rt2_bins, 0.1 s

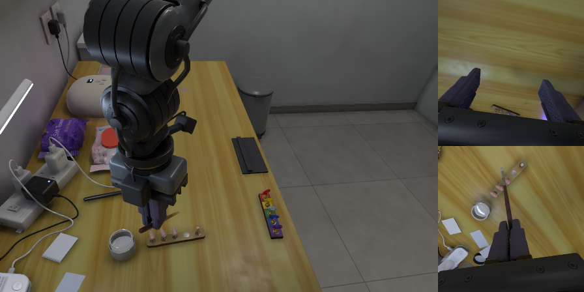R 541 -98 149, 0 0 -100, -88 47 0, 7. L 434 167 116, 12 0 -99, 0 100 0, 94. Base. Camera 512 207 540, -16 -76 -63, -99 16 7

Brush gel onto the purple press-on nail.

0 139 132 128 129 128 150 235 128 128 128 128 128 128 0 128 128 128
